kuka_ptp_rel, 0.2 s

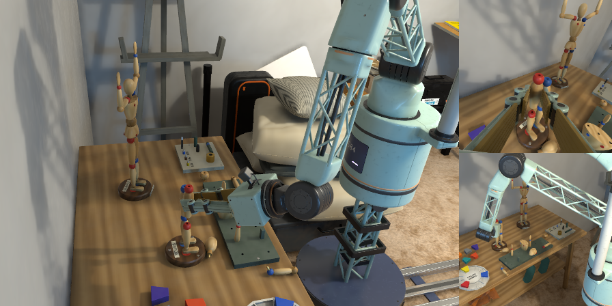R joints -41 58 107 95 -65 -17, 803 262 213, 62 -66 -43, -73 -68 -1, 26. Torso joints 229. Camera 1000 1130 889, -27 -82 -50, -96 28 7

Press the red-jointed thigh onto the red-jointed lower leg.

PTP_REL {A1 0.01, A2 -0.08, A3 0.20, A4 -0.29, A5 0.10, A6 0.14}
GRIP(0.2)
